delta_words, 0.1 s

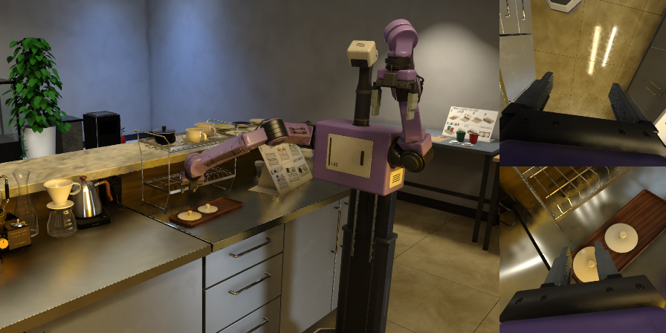R -249 631 1970, -24 70 67, 94 1 33, 40. L 409 192 1345, 0 100 0, 74 0 -67, 94. Base. Camera 773, 1 26 97, 100 -3 0

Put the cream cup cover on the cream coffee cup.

R right 11 down 60 near 15 tipnear 1 cw 1 L right 0 B500500500
